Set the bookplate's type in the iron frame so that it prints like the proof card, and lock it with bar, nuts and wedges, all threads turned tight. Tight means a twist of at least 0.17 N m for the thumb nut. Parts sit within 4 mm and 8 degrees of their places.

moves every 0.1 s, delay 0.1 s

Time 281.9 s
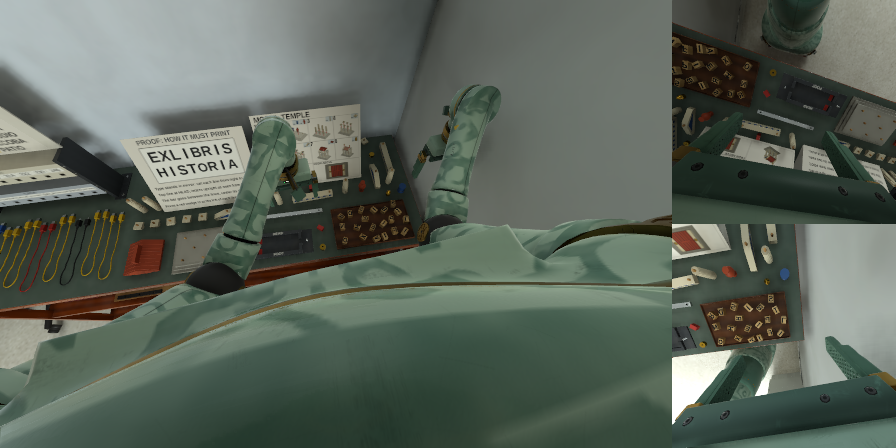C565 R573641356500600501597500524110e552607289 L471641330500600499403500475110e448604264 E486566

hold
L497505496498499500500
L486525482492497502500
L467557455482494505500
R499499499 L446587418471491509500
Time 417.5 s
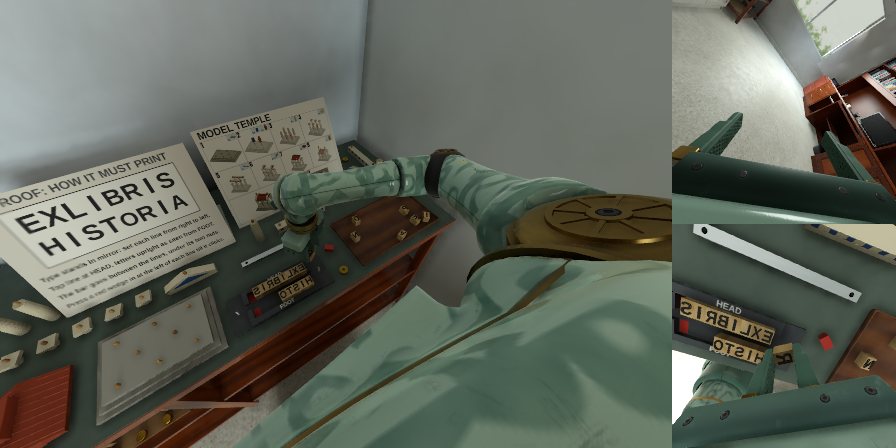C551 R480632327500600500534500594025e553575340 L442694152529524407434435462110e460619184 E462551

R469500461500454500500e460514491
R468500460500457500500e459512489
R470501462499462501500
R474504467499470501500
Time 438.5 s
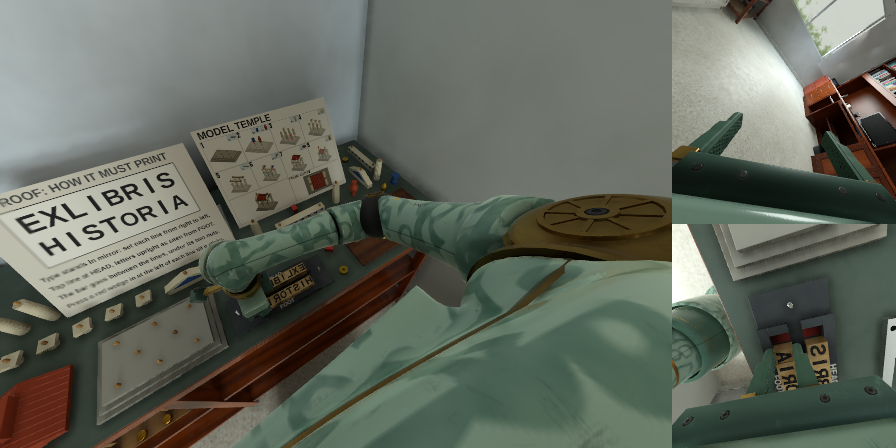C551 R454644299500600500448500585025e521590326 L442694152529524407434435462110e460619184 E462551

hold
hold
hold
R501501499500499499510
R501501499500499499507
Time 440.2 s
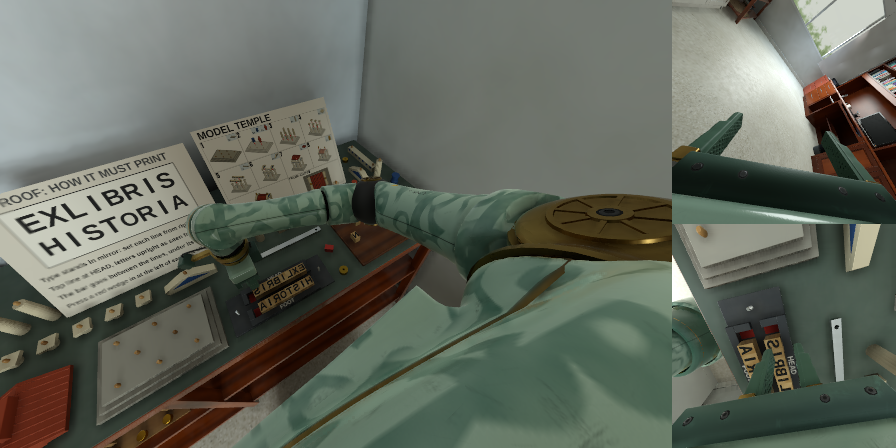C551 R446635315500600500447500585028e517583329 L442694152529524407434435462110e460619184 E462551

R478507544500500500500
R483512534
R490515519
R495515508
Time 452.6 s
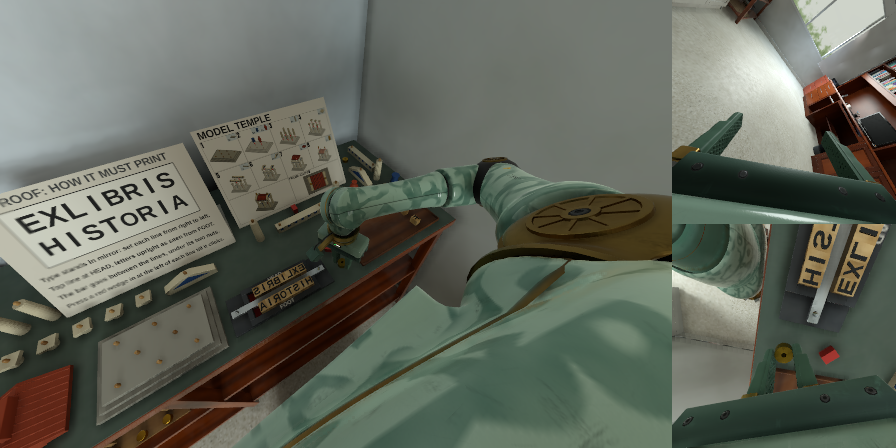C551 R503638326500600500412500547024e575576335 L442694152529524407434435462110e460619184 E462551

R491496500500456500500
R491497500500455501500
R491498500500455501500
R491499500500456501500
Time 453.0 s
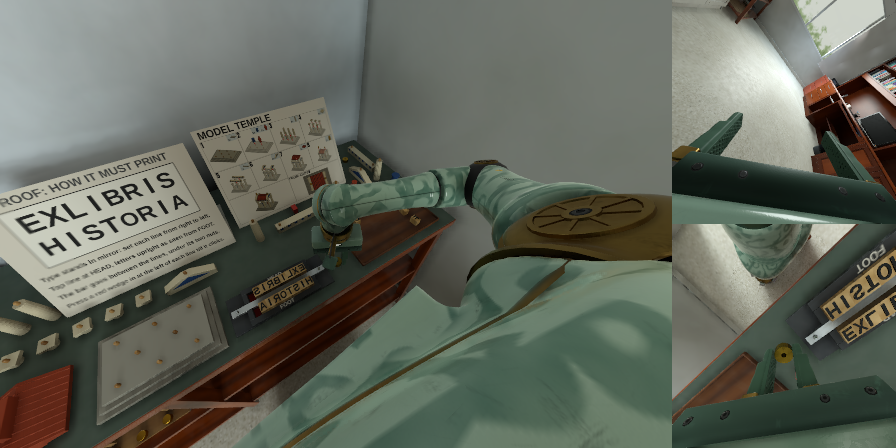C551 R500636326500600500401500484024e571578335 L442694152529524407434435462110e460619184 E462551

R491500500500456501500
R492500499500455500500
R492499499500455500500
R491499500500456500500
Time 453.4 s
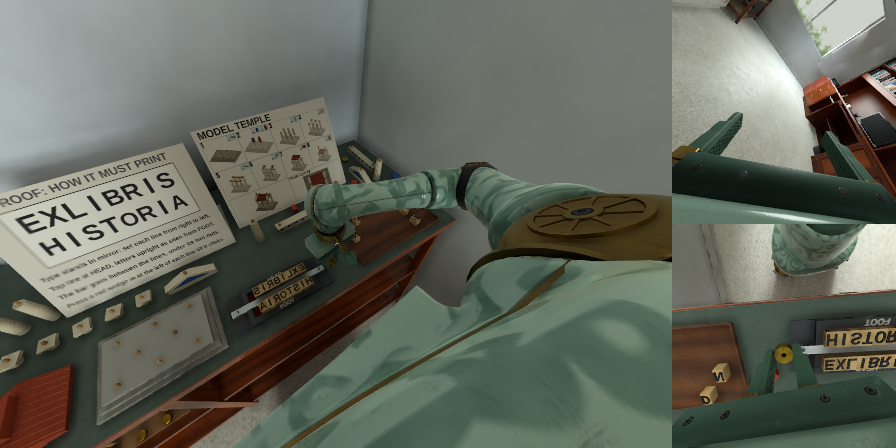C551 R496636326500600500430500428024e568579335 L442694152529524407434435462110e459619184 E462551

R491500500499456501500
R491500499499455501500
R491499499500456501500e491507498
R490499500500458500500
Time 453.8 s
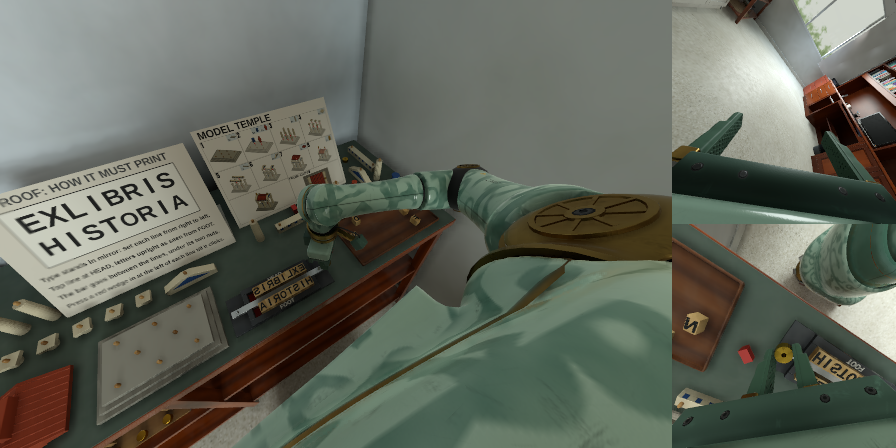C551 R492636326500600499487499401024e564580335 L442694152529524407434435462110e459619184 E462551

R491500500500464500500
R492500500500470500500
R494499500500478500500
R495499499500486500500
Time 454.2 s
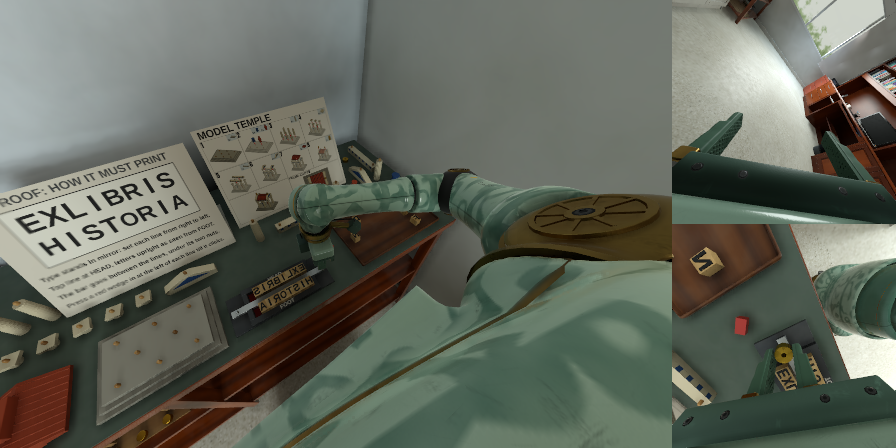C551 R488636326500600500536500407024e560583335 L442694152529524407434435462110e460619184 E462551

R497500499500493501500
hold
hold
R501499500
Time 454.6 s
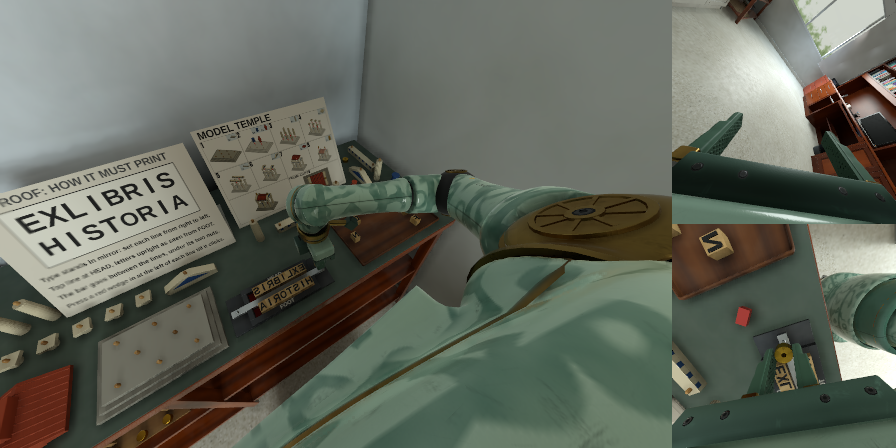C551 R487636326500600500544500410024e559583335 L442694152529524407434435462110e460619184 E462551

R500500500
R500506500
R500513499
R500513499
R500509500
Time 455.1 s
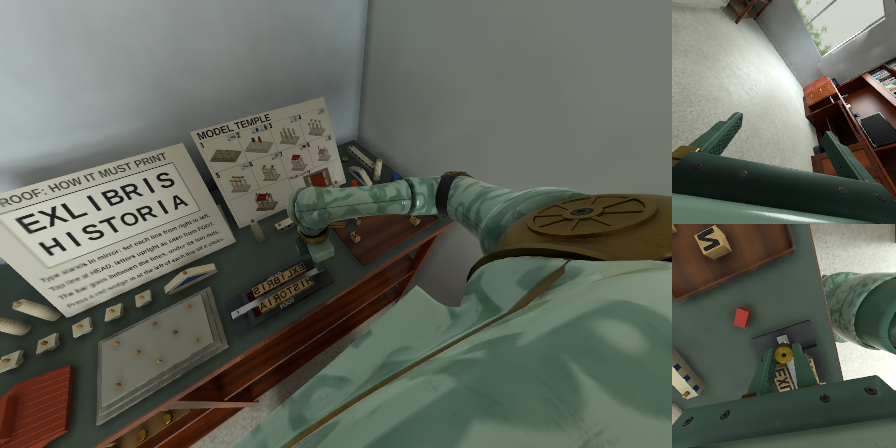C551 R487639326500600500544500410024e559584334 L442694152529524407434435462110e460619184 E462551

R500507500
R500506500
R500505500
R501504500
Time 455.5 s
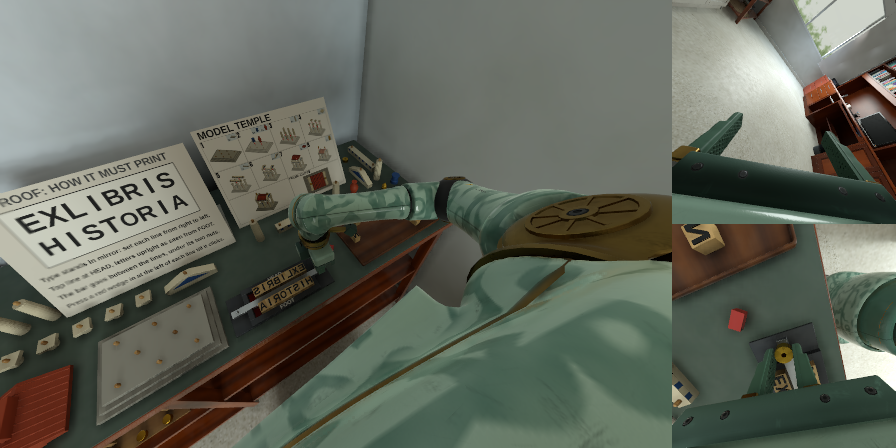C551 R487642326500600500544500410024e559586333 L442694152529524407434435462110e460619184 E462551

R501502500
R501501500
hold
hold
R501501500500523499500
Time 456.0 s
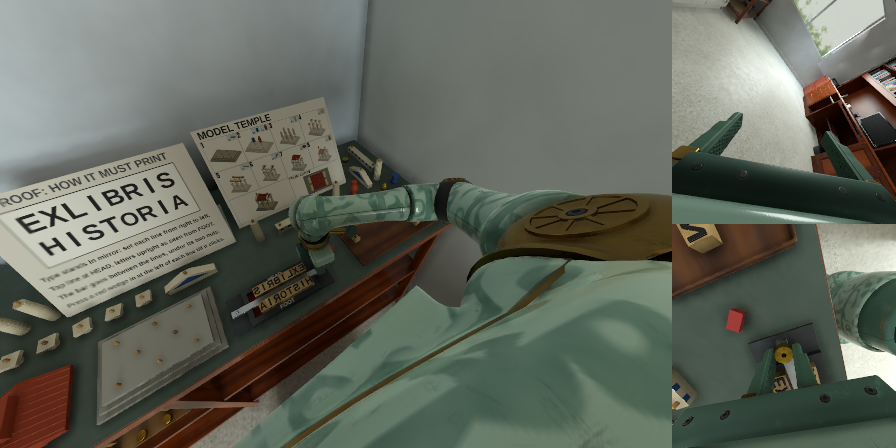C551 R487643326499600500544500410024e560586333 L442694152529524407434435462110e460619184 E462551

R501501500500547499500
R501501500500559499500e500502498
R501501500500561499500
R501501500500560499500
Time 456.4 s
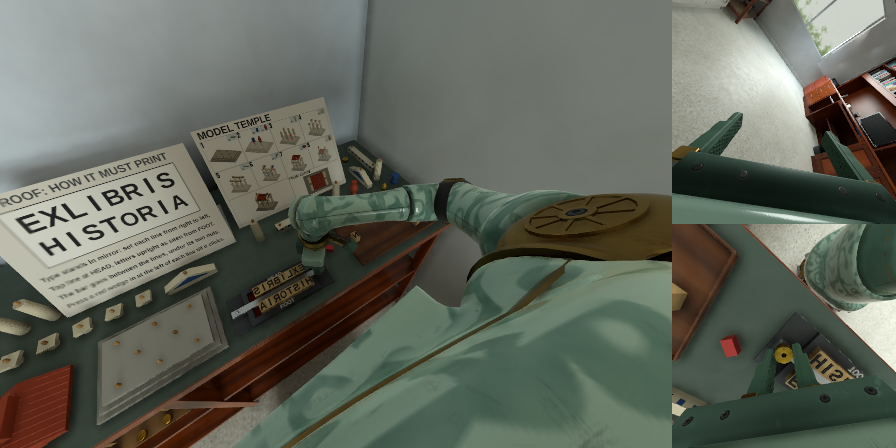C551 R487644326500600500483500402024e559587333 L442694152529524407434435462110e460620184 E462551

R501501500500561499500
R501501500500561499500
R501501500500560499500
R501501500501560499500e499503499
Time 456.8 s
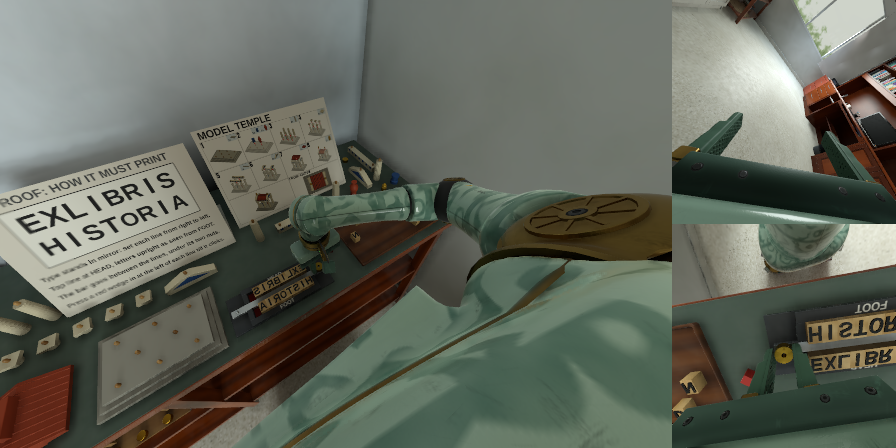C551 R487644326499600500414499449024e559586333 L442694152529524407434435462110e459619184 E462551

R501501500500561499500
R501501500500561499500
R500501500500561499500
R500501500500560499500
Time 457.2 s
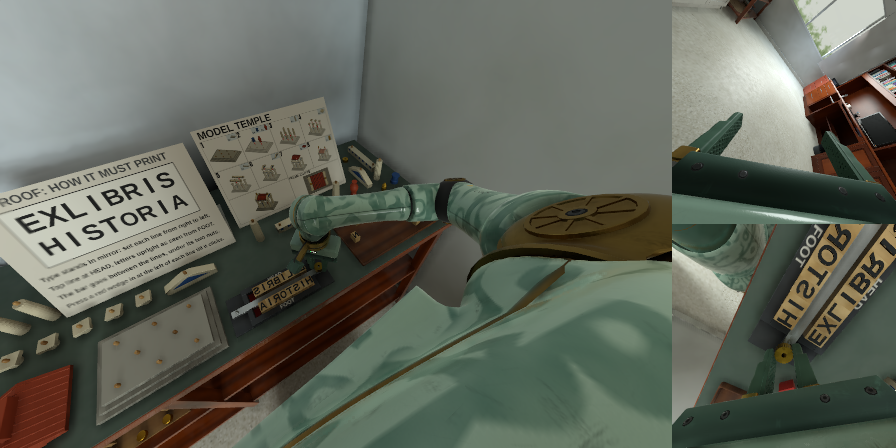C551 R487643326499600500405499532024e560586333 L442694152529524407434435462110e460619184 E462551

R500501500500560498500
R500501500500560498500
R500501500500561499500e499502498
R500501500500560500500
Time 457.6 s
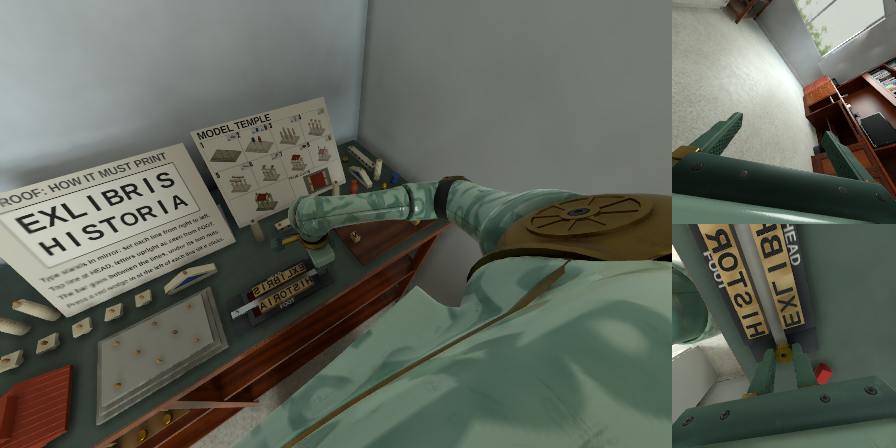C551 R487643326500600500463500593024e559586333 L442694152529524407434435462110e460619184 E462551

R500501500500560500500
R500501500500560500500
R500501500500560499500
R500501500500561499500
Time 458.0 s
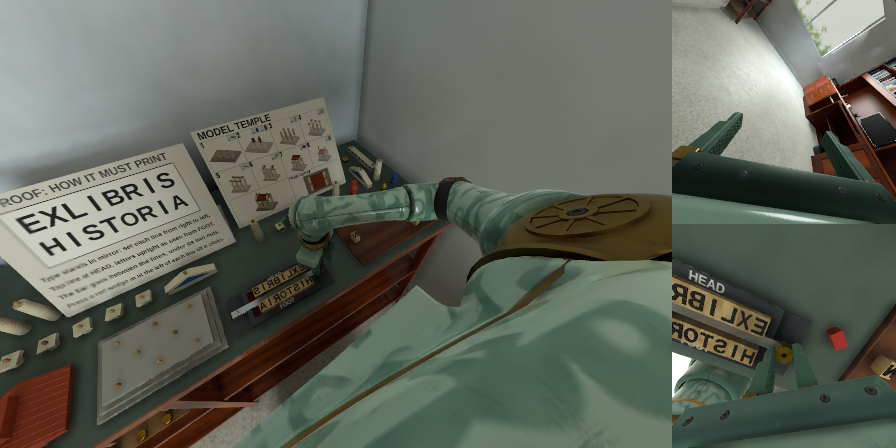C551 R487644326500600500545500589024e559586333 L442694152529524407434435462110e459619184 E462551

R500501500501561499500
R500501500501560500500e500503498
R500501500501560500500
R500501500501560499500
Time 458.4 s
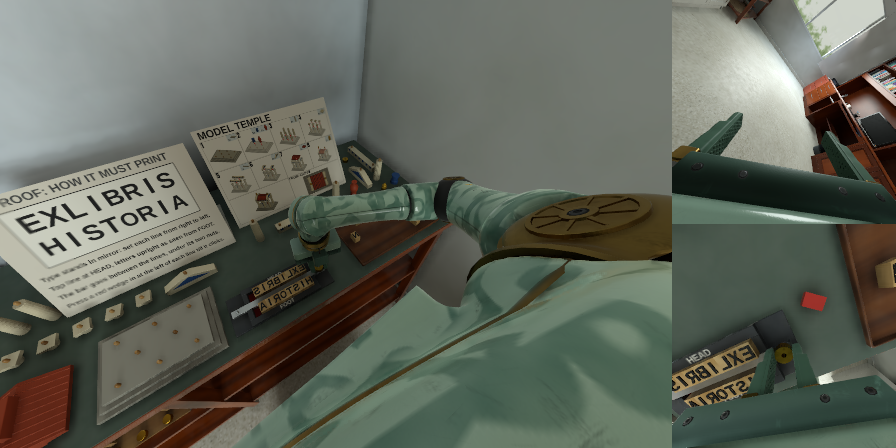C551 R487644326500600500597500524024e559586333 L442694152529524407434435462110e459619184 E462551

R500501500500556499500
R500501500500537499500
hold
R501501500500503500500
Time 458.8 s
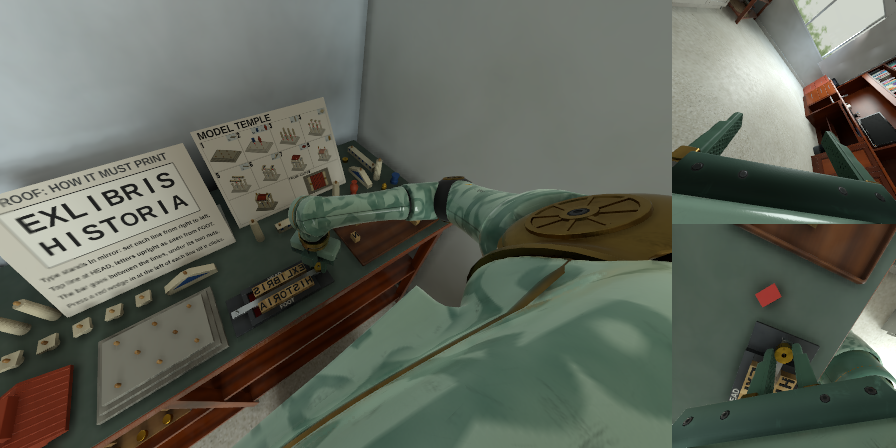C551 R487644326500600500592500461024e559586333 L442694152529524407434435462110e459619184 E462551

hold
hold
R501500500500500500510
R501499500500496499500
R500499500500476500500
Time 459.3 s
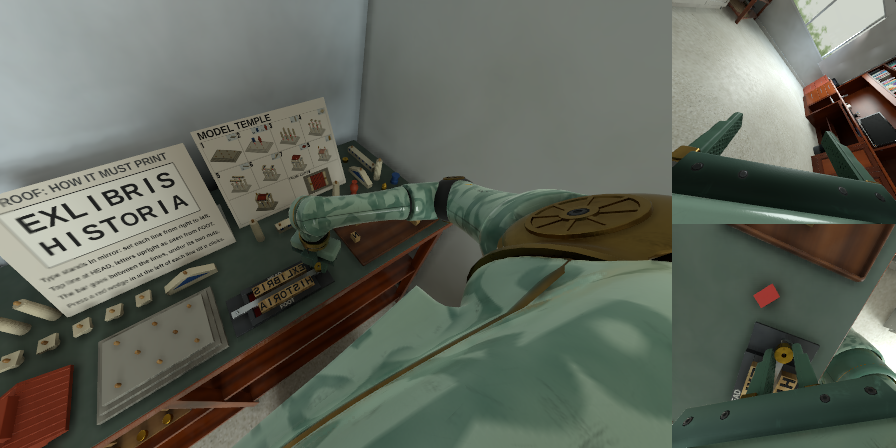C551 R488644326500600500592500460034e559586333 L442694152529524407434435462110e460619184 E462551

R499499500500454500500
R500500500500442500500e500503498
R500500500500441500500
R500500500499440501500
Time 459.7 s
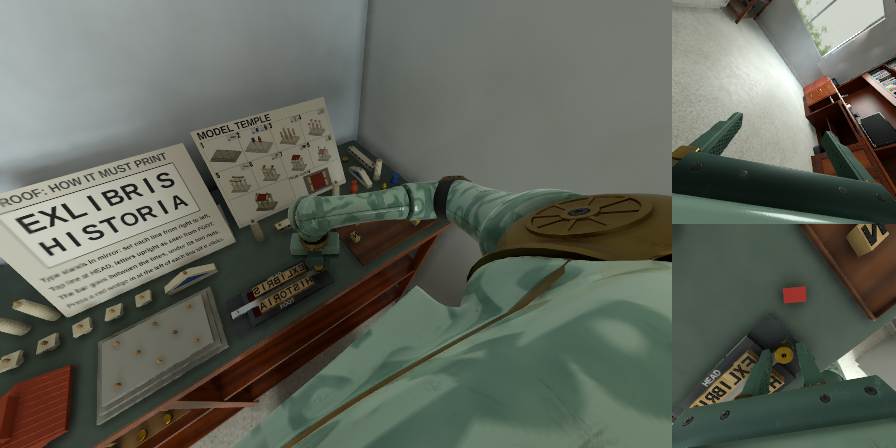C551 R487644326500600500599500513034e559586333 L442694152529524407434435462110e460619184 E462551

R500499500499440501500
R500499500500440500500
R500500499500441500500
R500500499500441500500e500502498
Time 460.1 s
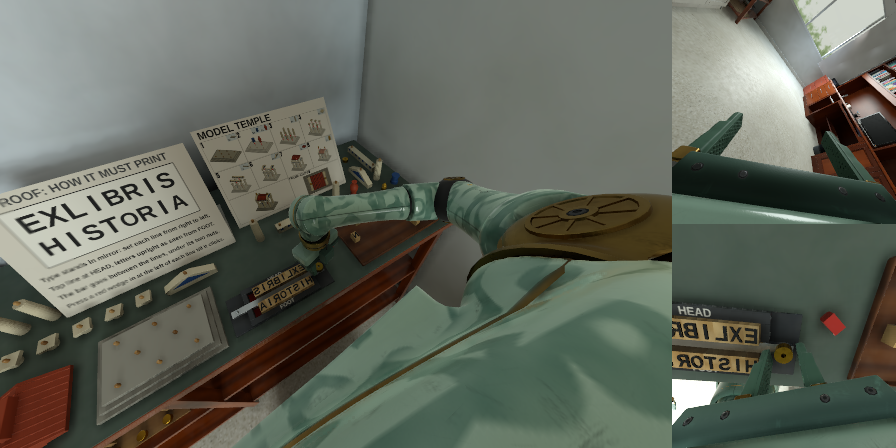C551 R487644326500600500555500584034e559586333 L442694152529524407434435462110e460619184 E462551

R500500500499440500500
R500500500499439500500
R500500500500440501500
R501500500500440501500
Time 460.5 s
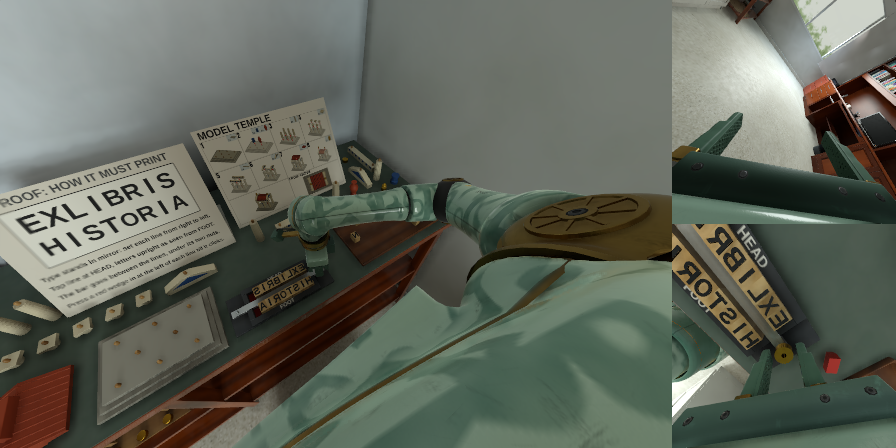C551 R487644326500600499473501596034e559587333 L442694152529524407434435462110e459620184 E462551

R501500500500441500500e501502499
R500499500500441500500
R500500499499440500500
R500500500499440501500
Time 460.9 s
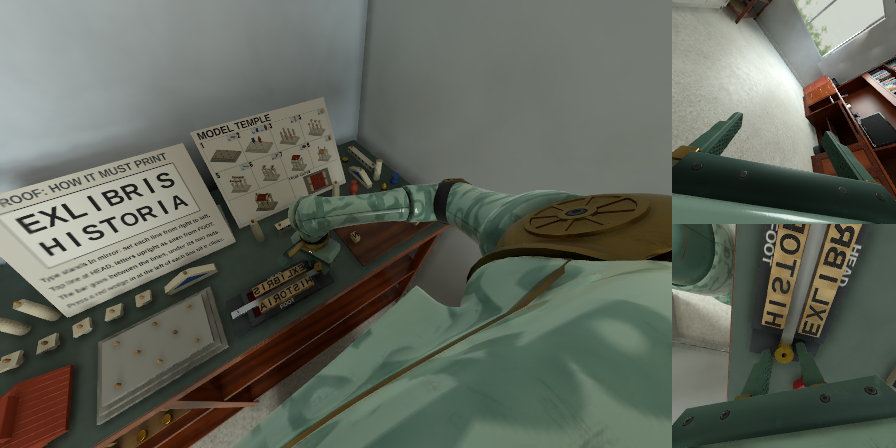C551 R487644326500600500410500543034e559587333 L442694152529524407434435462110e459619184 E462551

R500500500500440501500
R500499500500440501500e500502499
R500499500500441500500
R500500499500441500500
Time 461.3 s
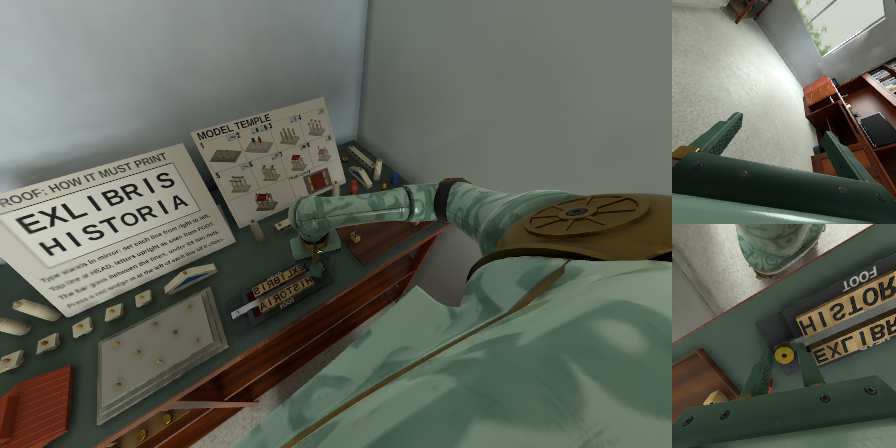C551 R487644326500600500409500459034e559587333 L442694152529524407434435462110e459619184 E462551

R500500500500440501500
R500500500499439501500
R500500500499440500500e500502498
R500500500500440500500
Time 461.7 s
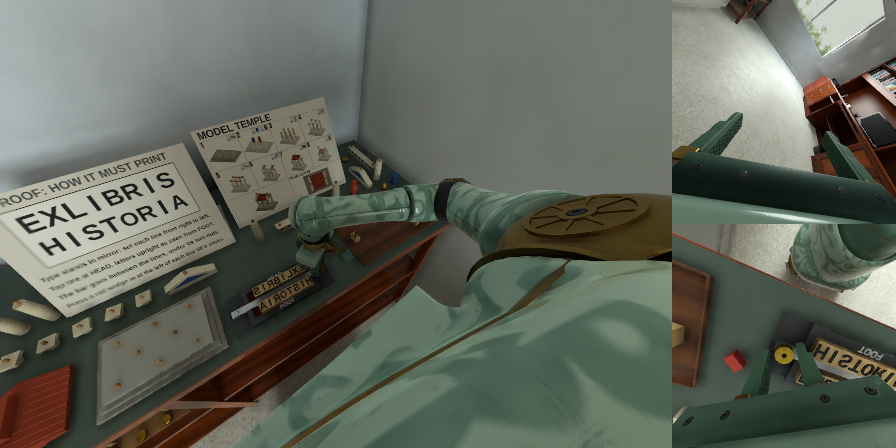C551 R487644326500600500472500404034e559587333 L442694152529524407434435462110e460619184 E462551

R500500499500444500500
R501499500500464500500
hold
hold
